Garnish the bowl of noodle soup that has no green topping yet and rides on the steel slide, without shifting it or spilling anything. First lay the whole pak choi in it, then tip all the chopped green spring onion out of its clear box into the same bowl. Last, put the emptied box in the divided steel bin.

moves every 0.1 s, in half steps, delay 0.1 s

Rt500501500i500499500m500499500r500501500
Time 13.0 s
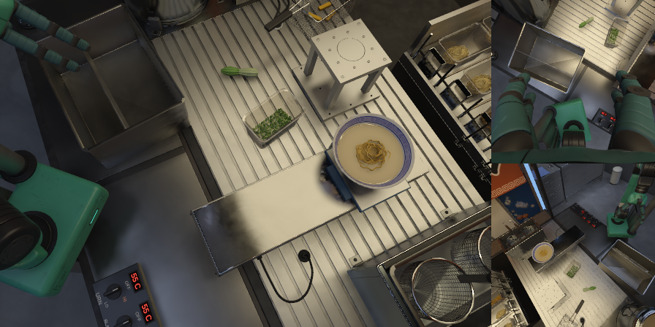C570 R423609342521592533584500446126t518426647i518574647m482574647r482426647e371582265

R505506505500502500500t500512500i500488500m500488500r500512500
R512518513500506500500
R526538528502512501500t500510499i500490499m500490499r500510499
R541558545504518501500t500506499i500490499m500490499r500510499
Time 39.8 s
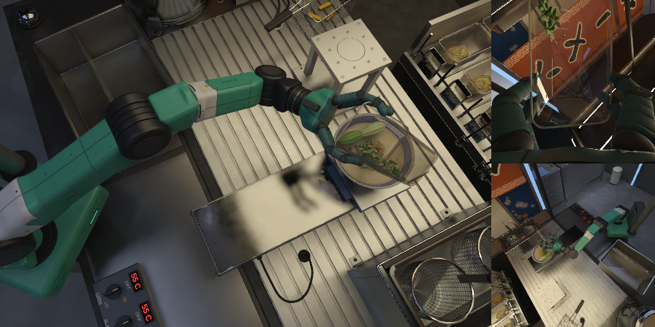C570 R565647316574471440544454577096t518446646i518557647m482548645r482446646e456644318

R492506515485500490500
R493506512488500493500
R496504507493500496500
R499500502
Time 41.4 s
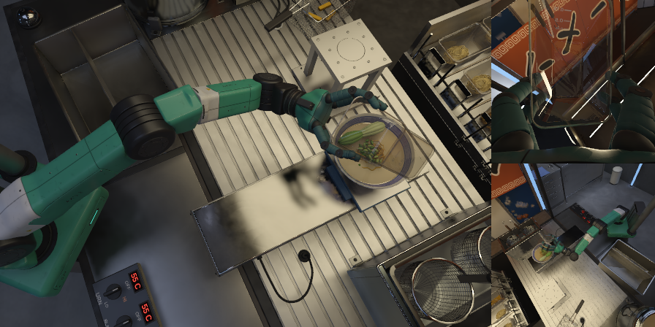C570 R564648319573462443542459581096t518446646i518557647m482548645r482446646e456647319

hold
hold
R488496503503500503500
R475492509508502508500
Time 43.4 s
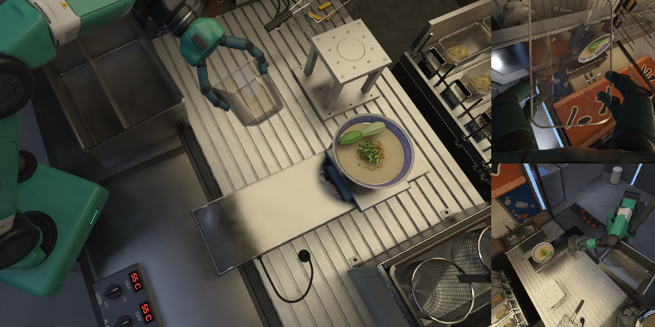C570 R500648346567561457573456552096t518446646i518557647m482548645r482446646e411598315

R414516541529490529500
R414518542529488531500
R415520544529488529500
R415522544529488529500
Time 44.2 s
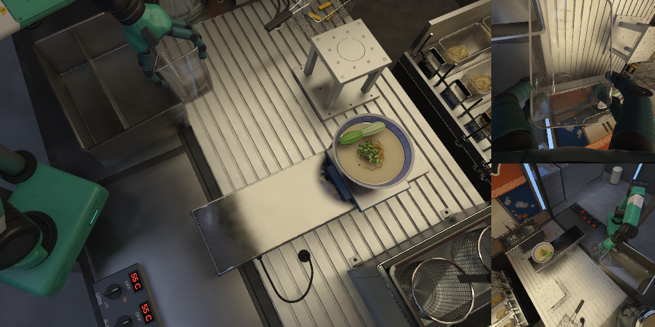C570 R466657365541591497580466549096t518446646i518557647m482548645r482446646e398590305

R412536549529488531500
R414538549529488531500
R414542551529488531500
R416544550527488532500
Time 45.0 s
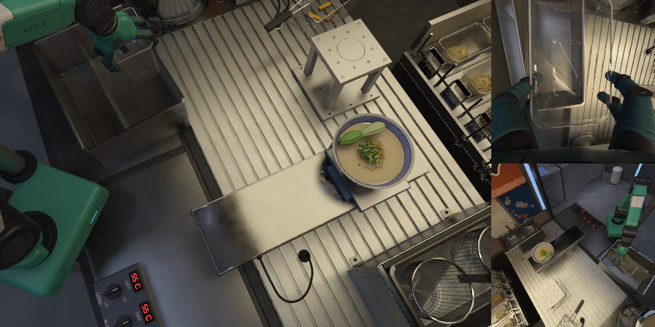C570 R432673386500594535583481552096t518446646i518557647m482548645r482446646e395588304

R455532531514494521500
R476530517508496512500
R493522504
R498512501
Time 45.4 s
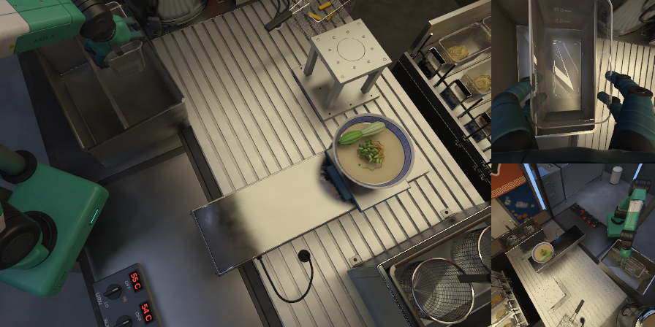C570 R426679391489590541583485553096t518446646i518557647m482548645r482446646e397590306

R500504500
R500502500501500502500
hold
hold
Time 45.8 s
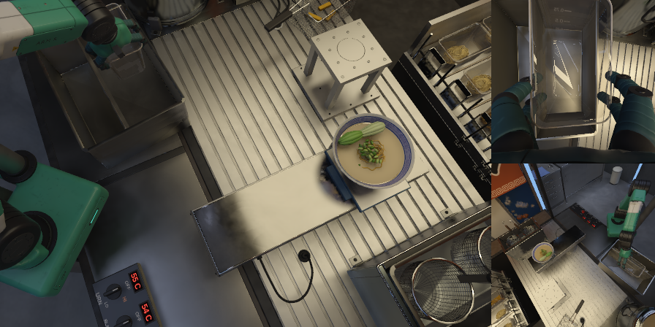C570 R426679391489590542583486553096t518446646i518557647m482548645r482446646e397590307

R499514498502500499500
R498532499
R498562499504498499500
R498586499
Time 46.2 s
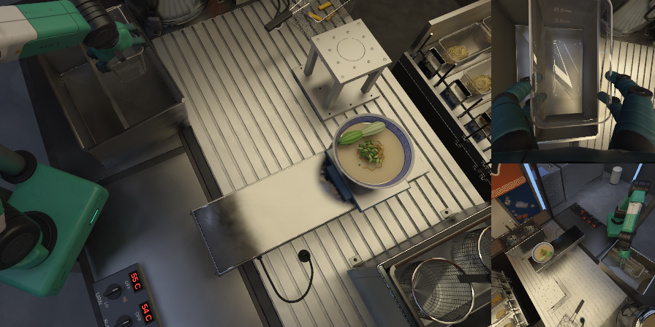C570 R425685391489590543583485553096t518446646i518557647m482548645r482446646e398591308

R499606498
R499614498
R500614500501500498500
R500610500
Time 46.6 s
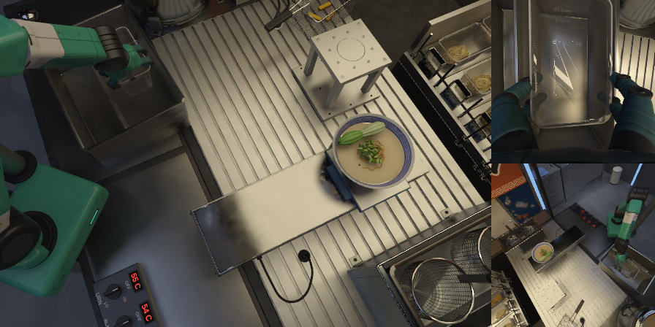C570 R425707391489589544583484554096t518446646i518557647m482548645r482446646e404597318

R499596498
R502574499i500461497r500544493
R501550498
R499532498
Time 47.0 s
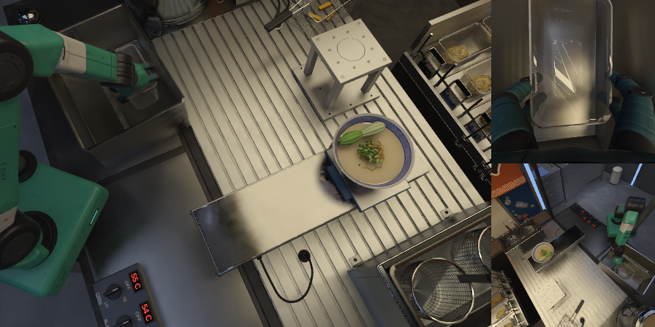C570 R425723391490589544583483554096t518446646i518557647m482548645r482446646e409604327

R500516500
hold
hold
hold
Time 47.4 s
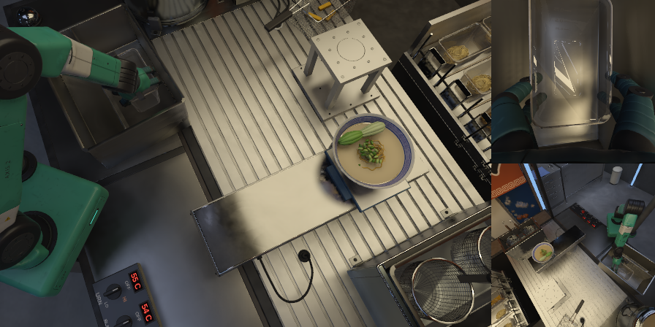C570 R425725391490589544583483554096t518446646i518557647m482548645r482446646e410606328

hold
R500500500t500519500i500471499m500468498r500534497
Rt500506501i500490501m500489501r500512501
Rt500499500i500501500m500501500r500499500
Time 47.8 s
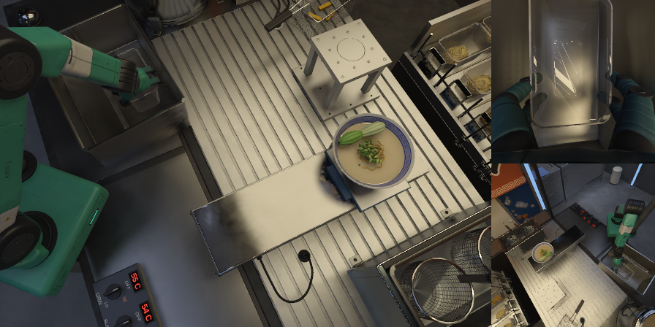C570 R425725391490589544583483554097t518445646i518558647m482549645r482445646e410606328

Rt500497500i500503500m500502500r500497500
Rt500496500i500504500m500503500r500496500
Rt500491501i500513500m500519501r500487500
Rt500491501m500521500r500486500
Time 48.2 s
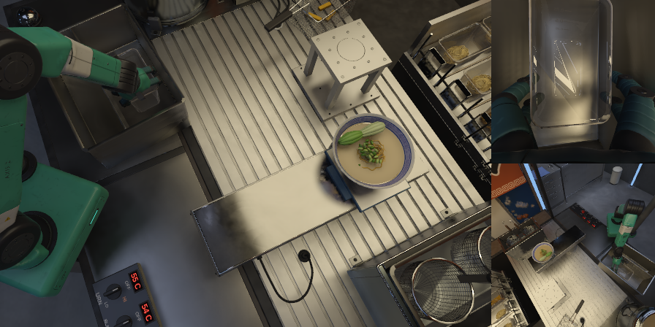C570 R425725391490589544583483554111t518438646i518565647m482558646r482439647e410606328

Rt500492500i500505500m500514500r500491500
Rt500498500i500497500m500501500r500499500
Rr500503500
R498498501t500501500m500497501
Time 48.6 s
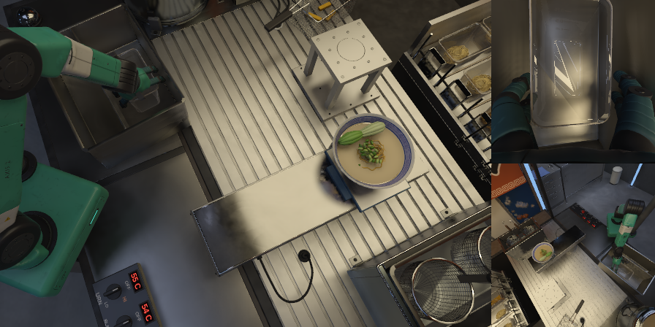C570 R425725391490589544583483554121t518432647i518568647m482570646r482431647e410606328

R498488499
R495476497
R495454497
R498434499
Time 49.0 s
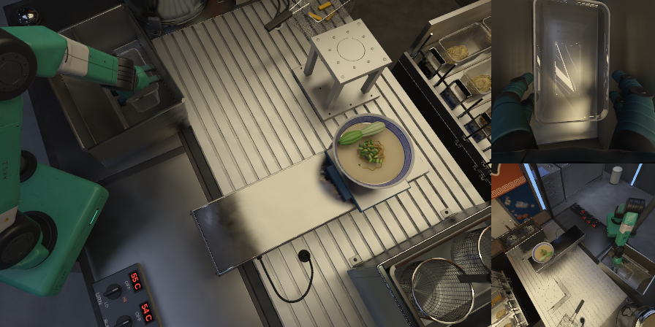C570 R424720390490589544583483554120t518432647i518568647m482568647r482432646e408603325

R500410500
R500400500
R500396500
R500396500
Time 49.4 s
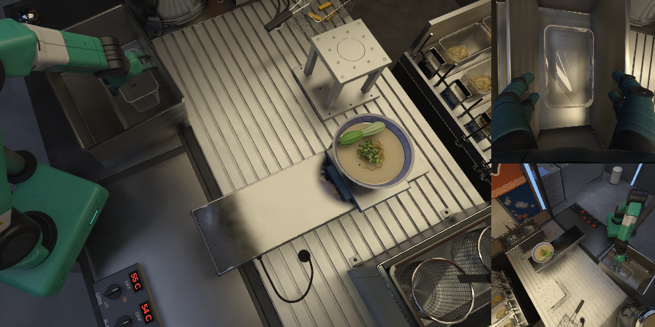C570 R424702390490589544583483554120t518432647i518568647m482568647r482432646e402595315

R500402500
R500412500
R500436500
R500458500
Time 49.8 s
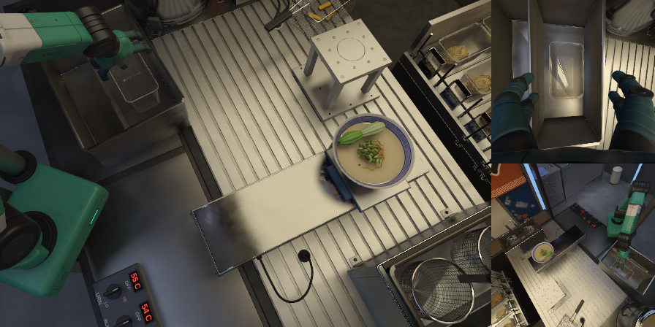C570 R424685390490589544583483554120t518432647i518568647m482568647r482432646e397590307

R500480500
hold
hold
hold
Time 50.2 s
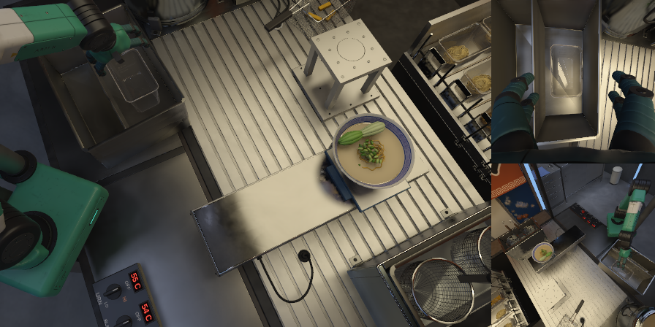C570 R424682390490589544583483554120t518432647i518568647m482568647r482432646e397590306

hold
hold
hold
hold
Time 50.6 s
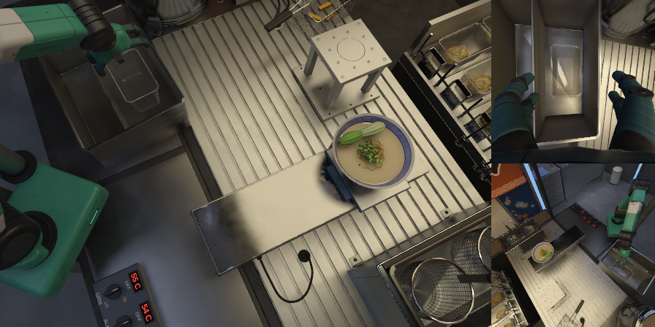C570 R424682390490589544583483554120t518432647i518568647m482568647r482432646e397590306

hold
hold
hold
hold
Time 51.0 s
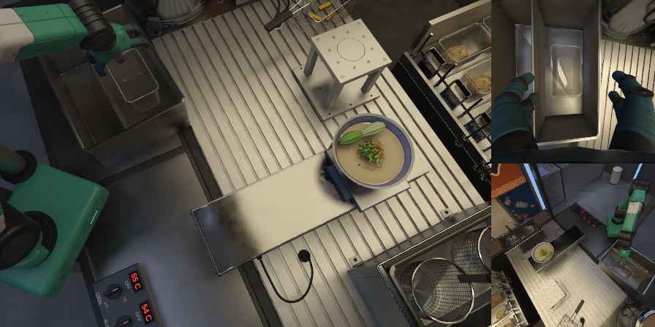C570 R424682390490589544583483554120t518432647i518568647m482568647r482432646e397590306

hold
hold
hold
hold
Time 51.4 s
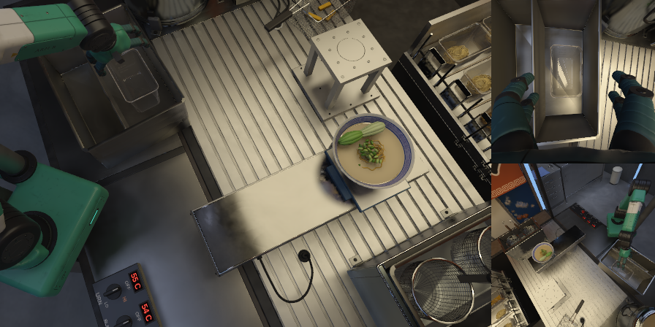C570 R424682390490589544583483554120t518432647i518568647m482568647r482432646e397590306

done
